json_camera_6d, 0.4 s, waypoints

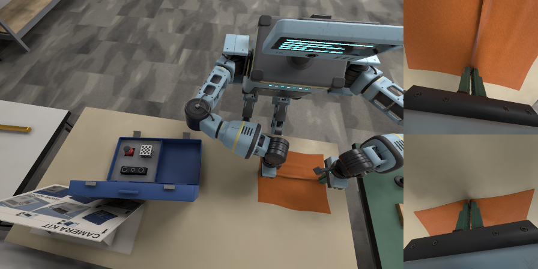R 263 158 832, 4 50 87, 17 -86 49, 5. L 505 191 804, 3 49 87, 18 -86 48, 5. Base. Camera 823, -3 -49 -87
{"right": {"position": [0.263, 0.158, 0.832], "rotation": [-0.985, -0.127, 0.116, 0.168, -0.857, 0.486], "gripper": 0.005}, "left": {"position": [0.505, 0.191, 0.804], "rotation": [-0.984, -0.139, 0.113, 0.177, -0.859, 0.480], "gripper": 0.005}, "base": [0.000, 0.000, 0.000]}

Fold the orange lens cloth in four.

{"right": {"position": [0.263, 0.163, 0.834], "rotation": [-0.985, -0.128, 0.116, 0.169, -0.857, 0.488], "gripper": 0.000}, "left": {"position": [0.505, 0.196, 0.805], "rotation": [-0.984, -0.139, 0.113, 0.177, -0.863, 0.473], "gripper": 0.000}, "base": [0.000, 0.000, 0.000]}
